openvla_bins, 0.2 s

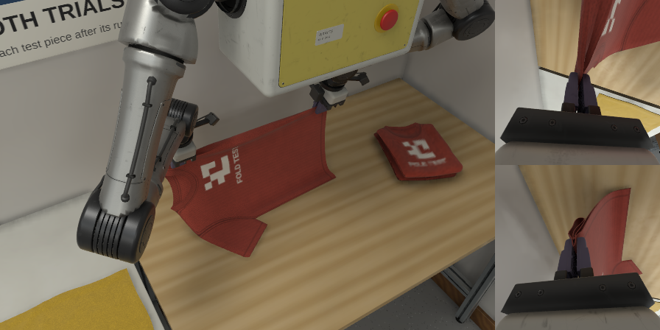R 204 -163 1282, -14 52 84, 48 78 -40, 4. L -172 -13 1126, -14 52 84, 48 78 -40, 5. Base. Camera 998, 0 -72 -70

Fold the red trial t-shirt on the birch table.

122 108 124 132 126 130 0 122 108 123 133 126 130 0 128 128 128
